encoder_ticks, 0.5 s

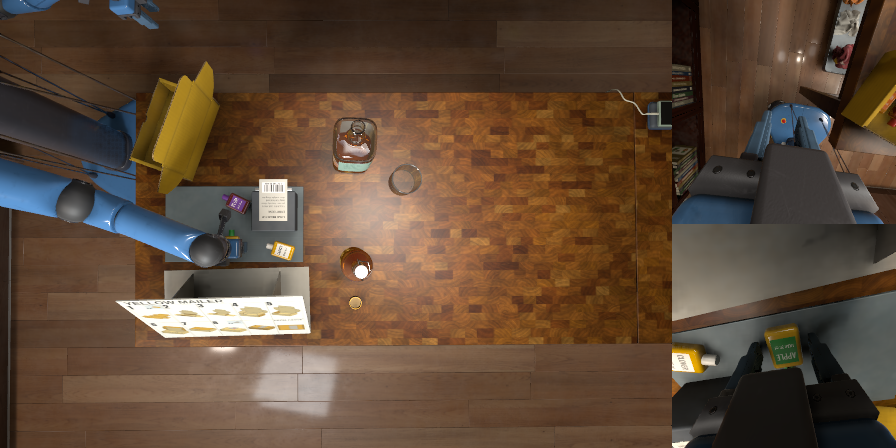R joints 20 25 71 0 -96 69, 558 -389 26, 0 0 -100, -100 -1 0, 66. L joints 1 -15 136 1 -110 -1, 359 219 122, 20 -1 -98, 0 -100 1, 35. Torso joints 802. Base. Camera 845 -337 1175, 1 2 -100, 100 2 1
2274,2336,2852,2046,956,2838,66,2062,1882,3598,2055,796,2037,35,802,0,0,2048

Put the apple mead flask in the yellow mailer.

2274,2335,2854,2046,954,2833,37,2062,1882,3599,2055,796,2036,35,802,0,0,2048
